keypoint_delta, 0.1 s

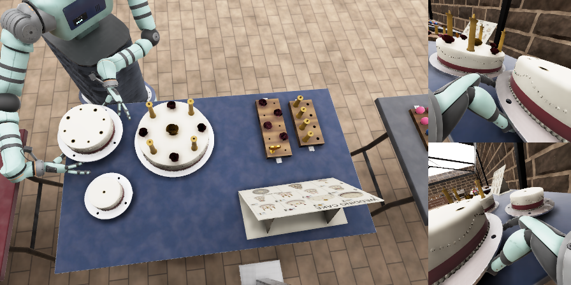R -517 1070 383, 45 50 74, 84 3 -53, 81, tips 10 0 104, 17 79 105, 3 128 86. L -408 1070 588, -38 50 -78, -91 -3 42, 81, tips 10 5 104, 17 -85 105, 4 -129 86. Base. Camera 1117, 4 92 39, 100 -5 0

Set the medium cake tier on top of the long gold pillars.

R501495501500501500500502500t503500500i501499500m500500500 L499495500501500499501500499t502501500i501501500m500501501 B500500500
